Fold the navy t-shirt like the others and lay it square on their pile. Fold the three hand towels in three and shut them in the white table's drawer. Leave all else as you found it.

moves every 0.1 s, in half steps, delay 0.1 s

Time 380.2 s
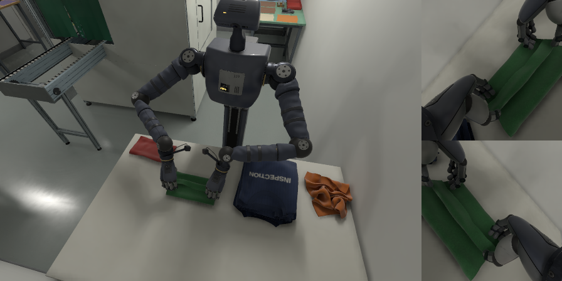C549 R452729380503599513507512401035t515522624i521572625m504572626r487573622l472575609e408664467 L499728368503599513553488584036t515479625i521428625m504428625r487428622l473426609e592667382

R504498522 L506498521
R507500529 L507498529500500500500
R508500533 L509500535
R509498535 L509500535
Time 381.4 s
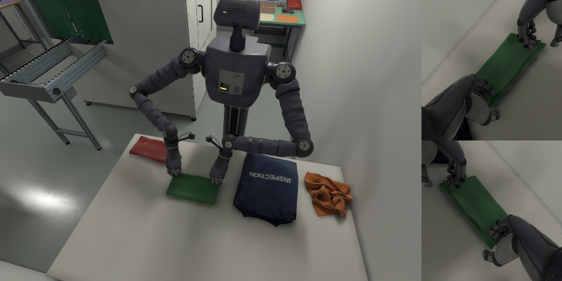C549 R457728399503599513506513401035t515522624i521572625m504572626r487573622l472575609e403662478 L504727387503599514553487584036t515479625i521428625m504428625r487428622l473426609e596669384

R509486531496500501500 L508486531496500501500
R508478531494500500500 L508478531492500501500
R508468531492500501500 L508468531492500501500
R507464529493500503500 L507464529493500503500e495492493
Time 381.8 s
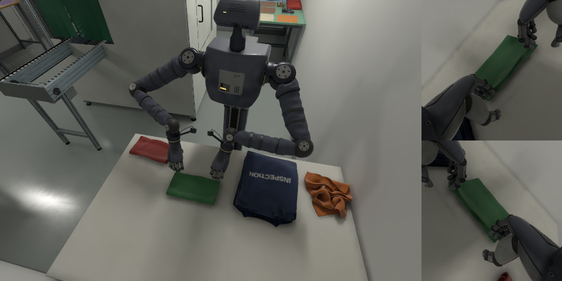C549 R459724405503599510506510401035t515522624i521572625m504572626r487573622l472575609e402661483 L506724393502599510553490584036t515479625i521428625m504428625r487428622l473426609e596671385

R505476518494500502500 L505474518494500502500e495492493
hold
hold
hold
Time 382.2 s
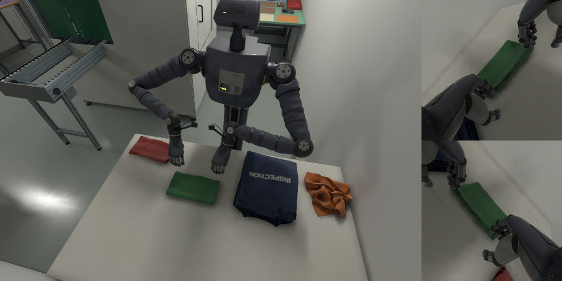C549 R459720408502600507506506400035t515522624i521572625m504572626r487573622l472575609e400659487 L507719396501600507553494584036t515479625i521428625m504428625r487428622l473426609e595670384

hold
hold
Le504516511
Le509544531
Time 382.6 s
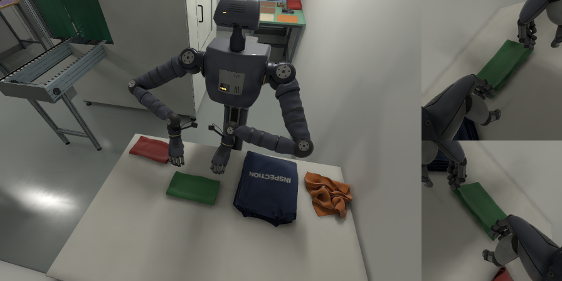C549 R459720408502600507506507400035t515522624i521572625m504572626r487573622l472575609e400659487 L507719396501600507553494584036t515479625i521428625m504428625r487428622l473426609e595670384

Le510564548
Le508568555
L501500502e504566561
Le501564564
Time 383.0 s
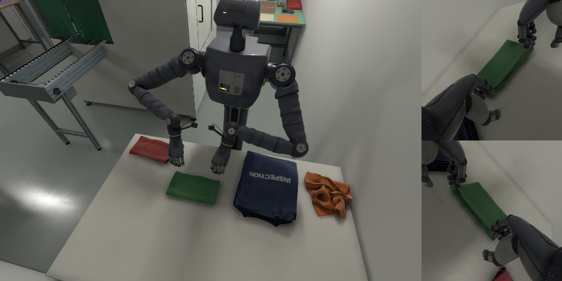C549 R460720408502600507506507400035t515522624i521572625m504572626r487573622l472575609e400659487 L507719396501600507553493584036t515479625i521428625m504428625r487428622l473426609e597681393

Le496560568
Le491558572
Le486556576
Le480552578
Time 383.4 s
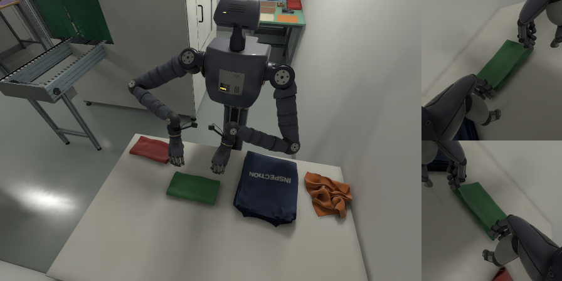C549 R459720408502600507506507400035t515522624i521572625m504572626r487573622l472575609e400659487 L507719396501600507553493584036t515479625i521428625m504428625r487428622l473426609e597694407

Le475546580
Le469542582
Le466536586
Le461530588
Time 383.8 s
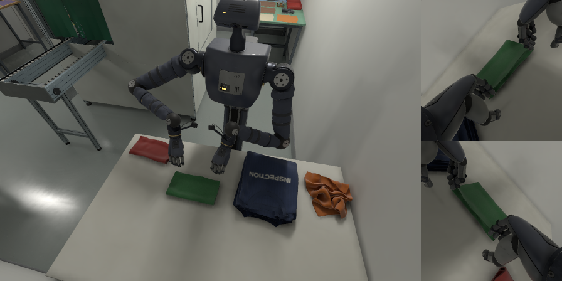C549 R459720408502600507506507400035t515522624i521572625m504572626r487573622l472575609e400659487 L507720396501600507553493584036t515479625i521428625m504428625r487428622l473426609e592704424

Le454524588
Le450520588
Le445512587
Le441504587
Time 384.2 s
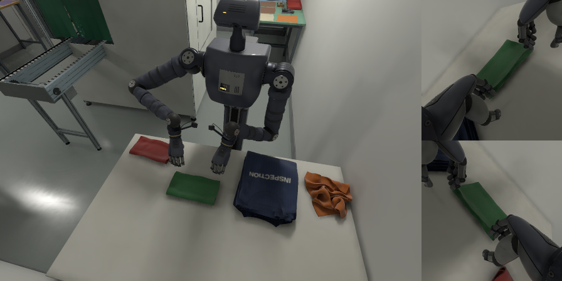C549 R460720408502600507506507400035t515522624i521572625m504572626r487573622l472575609e400659487 L507720396501600507553493584036t515479625i521428625m504428625r487428622l473426609e582710442

R500498496t500494500i500506500m500505500r500506500l500506500 L499496498496502501500e452498572
R504498483498500501500t500486500i500514500m500514500r500513500l500514500 L499486492488504507500e496500529
R508498471496502501500t500484500i500516500m500516500r500516500l500514499 L499478485479504512500e541502491
R511500466 L500474483474504516500e564502471
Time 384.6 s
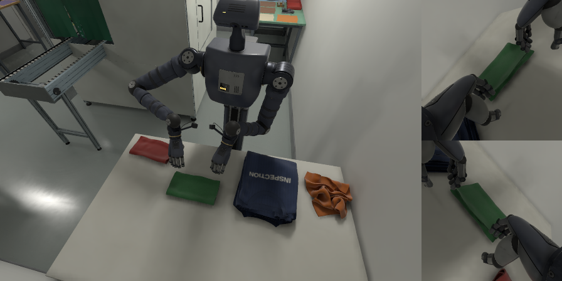C549 R460720406502600506506506400054t515513625i521582625m504582626r487582622l472586609e401660486 L506718395498600501555500584036t515479625i521428625m504428625r487428622l473426609e575710456

R511498466496502501500 L503474484475504518500e568500470
R508498469496504501500 L501474487475506518500e568496470
R504498471496504501500 L500476489474506516500e564494476
R504500471496502500500 L501478491474506516500e555492494
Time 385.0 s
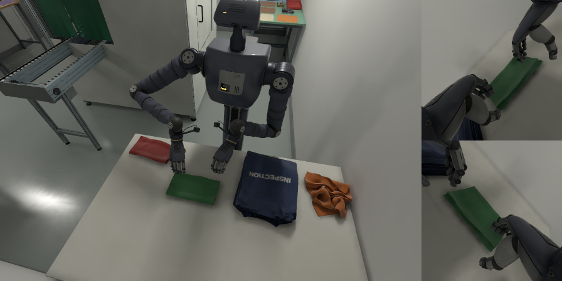C549 R462719399501600504504504400069t515505624i521589625m504589626r487590622l472590608e403663480 L506712391485597483557523579036t515479625i521428625m504428625r487428622l473426609e588710450

R504500471496502500500 L503482492477504517500e548492509
R503498473496504501500 L505482496477504517500
R499500475496504501500 L506484498477504517500
R499502475 L508484499483498522500
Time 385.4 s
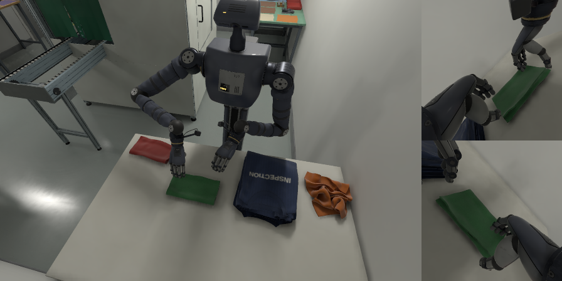C549 R462719393500600501501501400069t515505624i521589625m504589626r487590622l472590608e405665476 L506708389473590467555543572036t515479625i521428625m504428625r487428622l473426609e599708450

R498504473498502501500 L513484499489492528500
R498504473e507500478 L515484501492488529500
R496508474498502501500 L518484497492488529500
R496510474 L522486496494488530500
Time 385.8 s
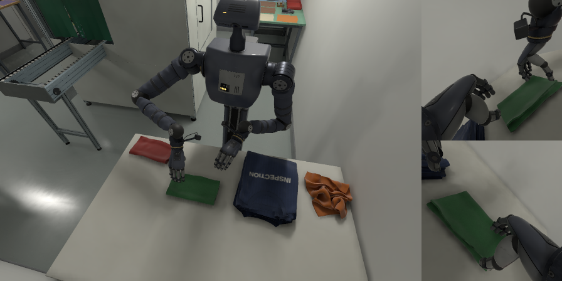C549 R462720387500600500500500400069t515505624i521589625m504589626r487590622l472590608e406665472 L508704388459581457541558570036t515479625i521428625m504428625r487428622l473426609e605707460

R498512473500502500500 L526488495494488530500
R496512474500504500500 L528488496492488529500
R496512478 L528490496492488529500
R497512482498502501500 L530492495494490528500
